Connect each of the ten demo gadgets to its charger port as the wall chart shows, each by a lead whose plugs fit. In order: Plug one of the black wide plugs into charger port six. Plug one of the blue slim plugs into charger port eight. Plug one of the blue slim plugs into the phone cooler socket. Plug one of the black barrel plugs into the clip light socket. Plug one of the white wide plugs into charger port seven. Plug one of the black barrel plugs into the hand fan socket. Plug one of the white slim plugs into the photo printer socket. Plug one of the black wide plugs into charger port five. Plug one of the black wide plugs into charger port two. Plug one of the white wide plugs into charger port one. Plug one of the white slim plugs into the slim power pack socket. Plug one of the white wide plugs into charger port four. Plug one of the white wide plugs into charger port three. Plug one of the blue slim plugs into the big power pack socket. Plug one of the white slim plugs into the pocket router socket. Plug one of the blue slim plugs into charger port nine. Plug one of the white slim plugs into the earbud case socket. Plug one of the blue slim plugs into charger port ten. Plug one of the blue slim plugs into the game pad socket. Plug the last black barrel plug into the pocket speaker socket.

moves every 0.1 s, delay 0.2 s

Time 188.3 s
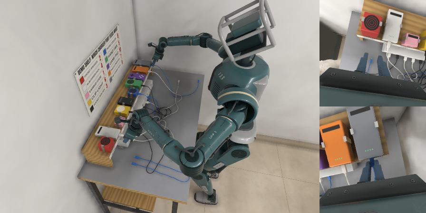C545 R490733593464593509524500597012e585676583 L461718406458590510523500597028e532667343

R503500499
hold
hold
R500499500500500500500
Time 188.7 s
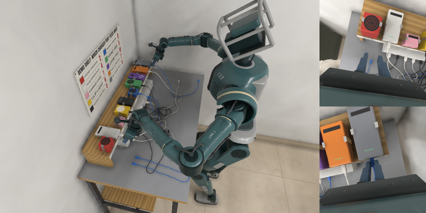C545 R490734593461592510524500597012e587676583 L460719406459590510523500597028e532667343

hold
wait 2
R501499500500500500513
hold
hold
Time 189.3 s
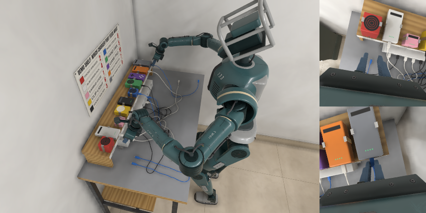C545 R490734593461592510524500597013e587676583 L460719406459590510523500597028e532667343

hold
R500501500
hold
hold
R509487497500501500500
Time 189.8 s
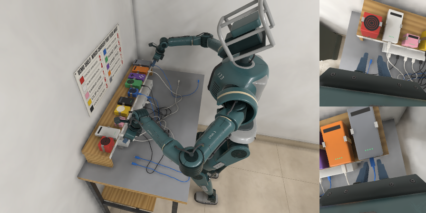C545 R490733593461592510524500597025e587676583 L460719406459590510523500597028e532667343

R519475494500504500500
R527477493500514500500
R531489492499525500500
R533499492499532500500
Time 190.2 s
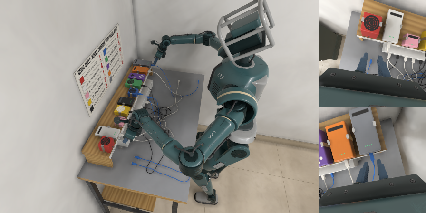C545 R497726591462592513533500595025e594673586 L460719406459590510523500597028e532667343

R534503492500535500476
R534505491500536500500
R534505491500536501500
R533505492500536501500
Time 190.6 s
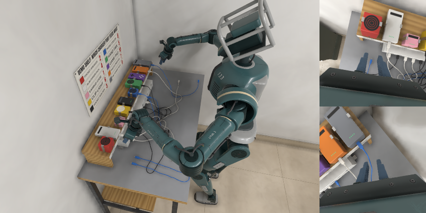C545 R512727588473592529573500568015e600672587 L460719406459590510523500597028e532667343

R534507492500536500500
R537513492500536500500e502500500
R539522491500535500500
R539535492500529500500
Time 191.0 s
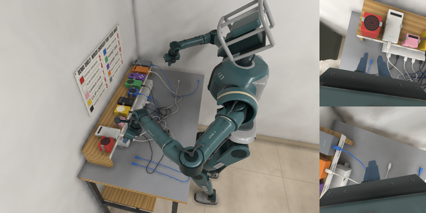C545 R527730584491591540598500522000e603672587 L460719406459590510523500597028e532667343

R537547493499521500500
R527548495500514500500
R516543496500508500500
R507537498
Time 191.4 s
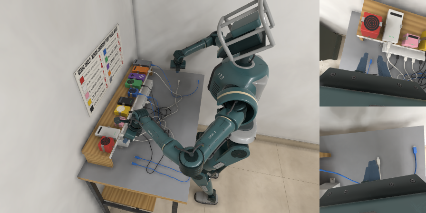C545 R541747582505591540599500488000e606676587 L460719406459590510523500597028e532667343

R503531500500501500529
R501519500
hold
hold
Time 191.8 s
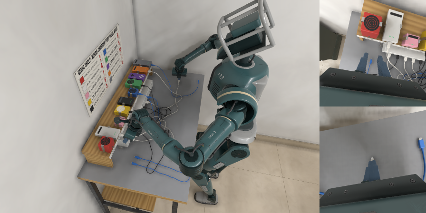C545 R543760581506591540599500485007e604680586 L460719406459590510523500597028e532667343

hold
hold
hold
hold
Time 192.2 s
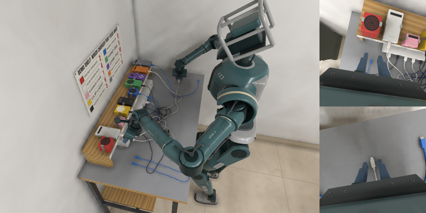C545 R543760581506591540599500485029e604680586 L460719406459590510523500597028e532667343

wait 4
R499505499500499500500
R498509498500498500500
R498511498
R499509499
R500507500
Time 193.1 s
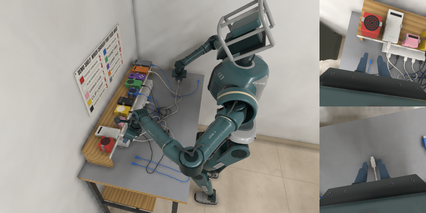C545 R543763580505591540599500487029e603682585 L460719406459590510523500597028e532667343

R500506500
R500505500
R501503500
R501503500
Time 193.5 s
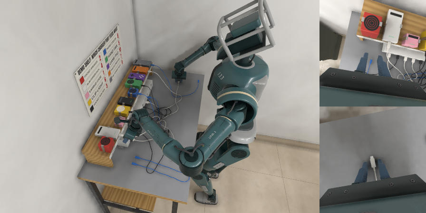C545 R543766580505591540599500487029e603683585 L460719406459590510523500597028e532667343

R501503500500500500471
hold
R500503500
hold
hold
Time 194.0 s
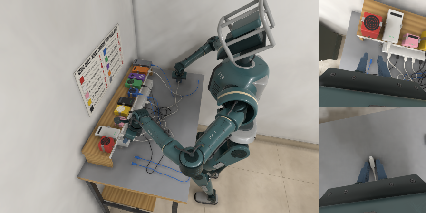C545 R543766580506591540599500487012e603683585 L461719406458590510523500597028e532667343

hold
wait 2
R496487502499496501500
R493470501499491501500
R490457491500483500500e507481505
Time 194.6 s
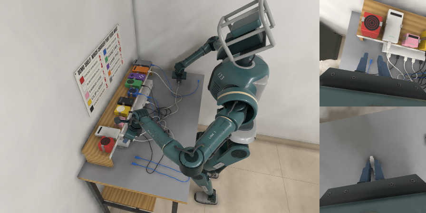C545 R542764580504592540599500489012e603682585 L460719406459590510523500597028e532667343

R487455478500476499500e503483504
R485456470500470499500
R484459465500468500500
R483462459500467500500
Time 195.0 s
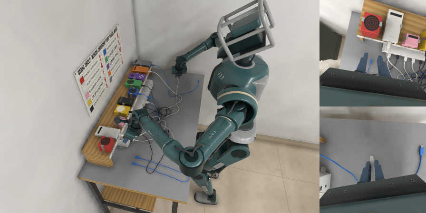C545 R537746573491592539598500522012e606675587 L460719406459590510523500597028e532667343

R482467454500468500500
R481475450500471500500
R480482447500474500500
R480488445500476499500e462507492
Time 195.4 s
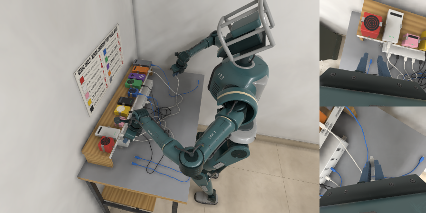C545 R530731554474591531577500563012e601675587 L460719406459590510523500597028e532667343

R480492444500478500500
R480494444499479500500
R481495444499479500500
R478496445500481500500
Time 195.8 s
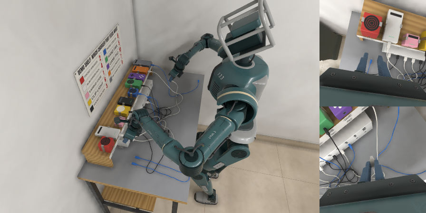C545 R522727531465592521552500586012e584679582 L460719406459590510523500597028e532667343

R475497447500483500500
R471499450500486501500e457504469
R468500453499490501500
R465502457499494501500
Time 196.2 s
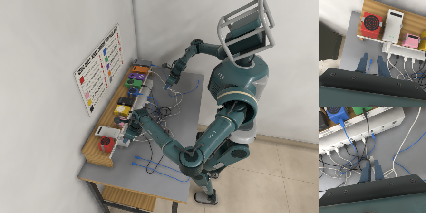C545 R512726508461591512529500596012e565682570 L460719406459590510523500597028e532667343

R462503461500497501500
R460505464500499502500
R460506466
R461507472
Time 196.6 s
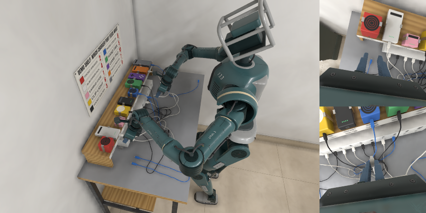C545 R496727491460591510523500597012e550684554 L460719406459590510523500597028e532667343

R462509481500500501500e483498470
R465513493e490498481
R467514502
R471513507
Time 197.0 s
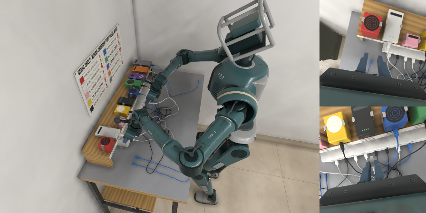C545 R480731482459591510523500597012e543684541 L460719406459590510523500597028e532667343

R475509508
R485505506
hold
hold
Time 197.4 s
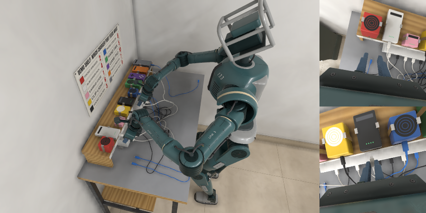C545 R470735484459591509523500597012e541685537 L460719406459590510523500597028e532667343

hold
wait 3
R498498502
R496497504501501501500
R495498504
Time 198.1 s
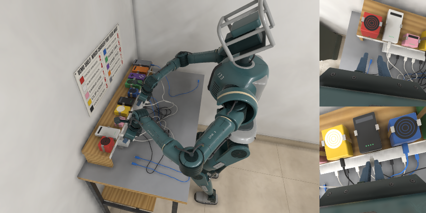C545 R470735485458590509523501597012e542685537 L460719406459590510523500597028e532667343

R496500502500500500500
R495500501
R496500501
R496500501
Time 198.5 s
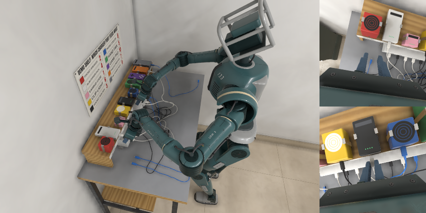C545 R468734486458590510523500597012e541684537 L460719406459590510523500597028e532667343

R496500501
R497499501
R497498501
R497499500
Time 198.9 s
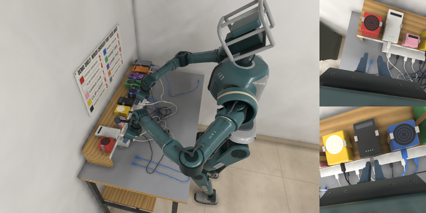C545 R467734486458590510523500597012e541684536 L460719406458590510523500597028e532667343

R496499499
R497501499
R497502499
R497503501
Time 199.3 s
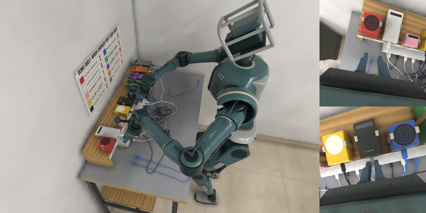C545 R467734486459591510524500597012e541684536 L461718406458590510523500597028e532667343

R498503502
R498502503
R498501504
R498499503
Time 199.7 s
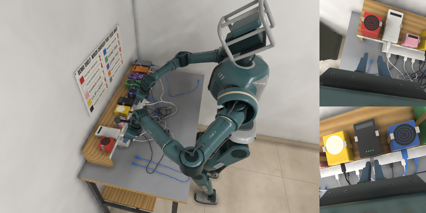C545 R467734486458590510523500597012e541684536 L461719406458590510523500597028e532667343

hold
R497499502
R496500501
R494500502
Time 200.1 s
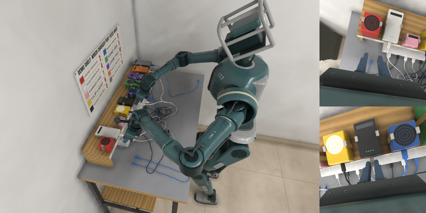C545 R467734486458591509523501597012e541684536 L460719406459590510523500597028e532667343

R492501503
R490501503
R489501503
hold
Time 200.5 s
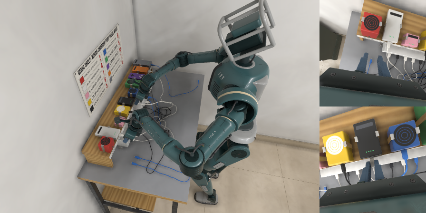C545 R466734486459591510523500597012e541684535 L461718406458590510523500597028e532667343

hold
R498501501
R502501500
R503500500
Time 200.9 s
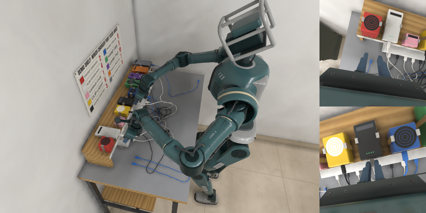C545 R465734486459591510523500597012e540684535 L461718406458590510523500597028e532667343

R503500500
hold
hold
R501500500500500500500
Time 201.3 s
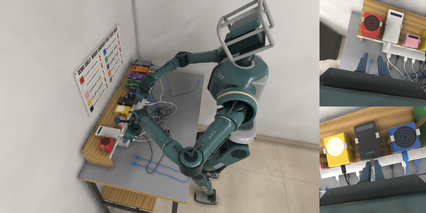C545 R465734486457590510523501597012e541684536 L460719406459590510523500597028e532667343

hold
hold
hold
R500500500500500500500
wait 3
R500500500500500500513
hold
hold
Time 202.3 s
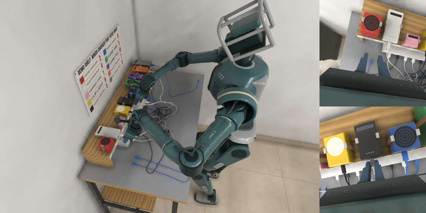C545 R465734486457590510523501597015e541684536 L460719406459590510523500597028e532667343

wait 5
R501500500
R501500500500500499500
hold
R500500500
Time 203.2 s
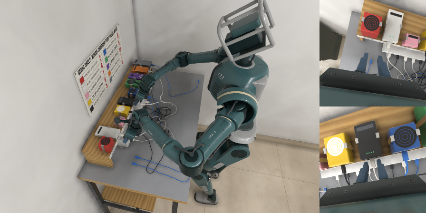C545 R465734486457590510523501597025e541684536 L460719406459590510523500597028e532667343

hold
hold
R505493499
R513481496
R524476493
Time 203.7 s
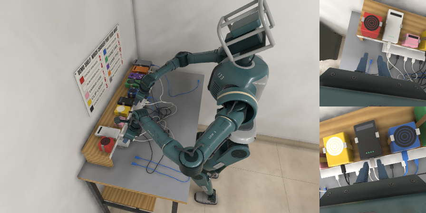C545 R466734486458590510523500597025e541684537 L460719406459590510523500597028e532667343

R534481491500501500505
R542490490
R547496488e506503511
R544499489e505503509
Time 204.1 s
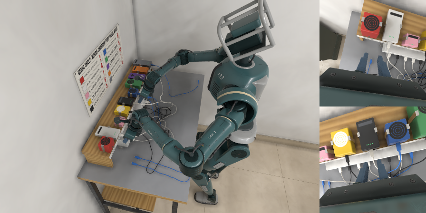C545 R477726484457590510524501597030e543683542 L460719406459590510523500597028e532667343

R537500491e504504506
R524501494
R511501497
hold
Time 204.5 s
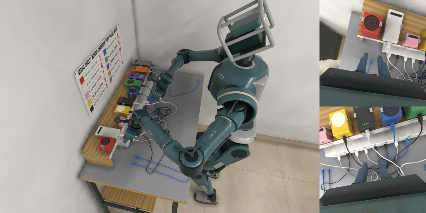C545 R494725479457590510524500597030e545685544 L460719406459590510523500597028e532667343

hold
hold
B495503500
B484510500
B471518500
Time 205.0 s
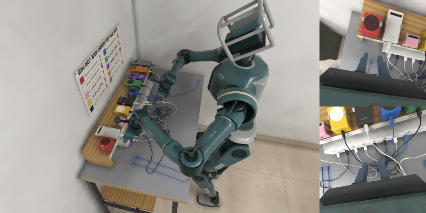C545 R496725479458590510524500597030e545685544 L460719406459590510523500597028e532667342

B462524500
R501499499 B460525500
B466522500
B479513500
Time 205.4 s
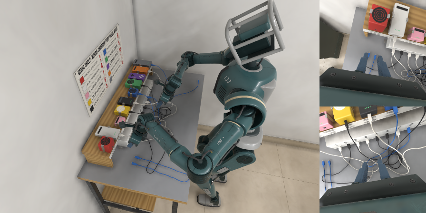C545 R506725469458590510524500597030e557685532 L471719395459590510523500597028e544667330

hold
hold
hold
hold
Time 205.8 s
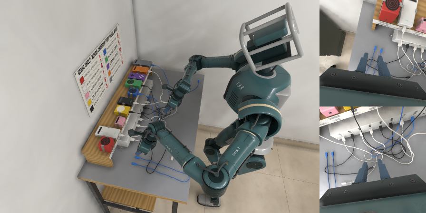C545 R513725462458590510524500597030e561685527 L477719388458590510523500597028e549667326

hold
hold
hold
R509501515500506500500
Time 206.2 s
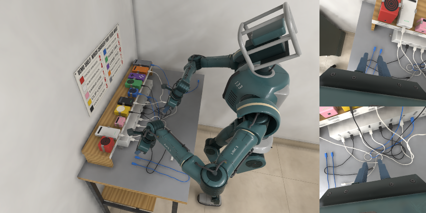C545 R512725463458590510524500597030e561685528 L477719389459590510523500597028e548667326

R519501531500513501500
R526502544500518501500
R529502549501521501500e522503530
R530502552501522501500e524494534
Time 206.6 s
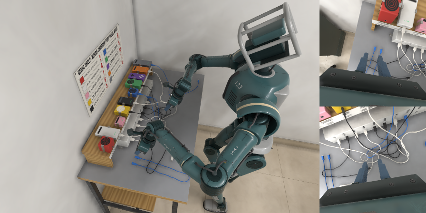C545 R517726471459590515535501594030e566687535 L477719389459590510523500597028e548667326

R531503552501522500500e525487535
R532503553501522500500e527481535
R532503553501522500500e531484533
R532502553501523500500e536493530
